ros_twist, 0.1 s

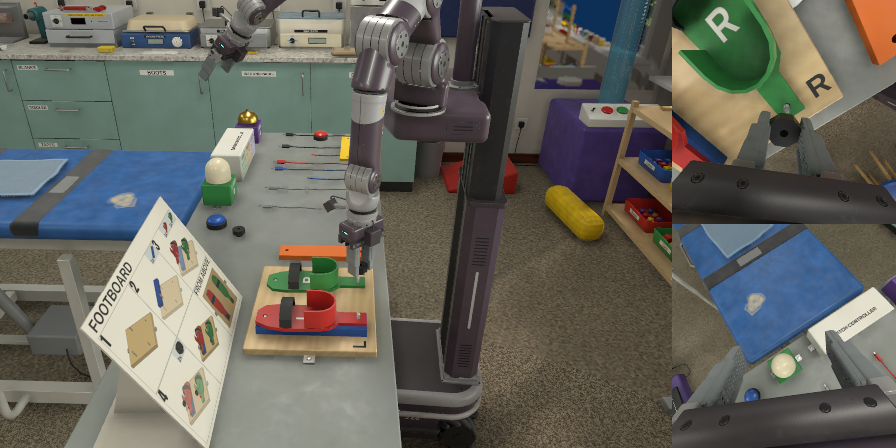R 624 -59 1193, 59 -22 -78, -35 -94 0, 91. L 178 418 873, 0 0 -100, -69 -73 0, 32. Base. Camera 135 1468 1571, 8 -87 -49, -100 -10 0

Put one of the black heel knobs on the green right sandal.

right_twist: {linear: {x: 0.000, y: 0.000, z: 0.000}, angular: {x: 0.00, y: 0.00, z: 0.00}}
right_gripper: {position: 0.091}
left_twist: {linear: {x: 0.010, y: -0.012, z: -0.011}, angular: {x: 0.00, y: 0.00, z: 0.00}}
left_gripper: {position: 0.000}
cmd_vel: {linear: {x: 0.000, y: 0.000}, angular: {z: 0.00}}
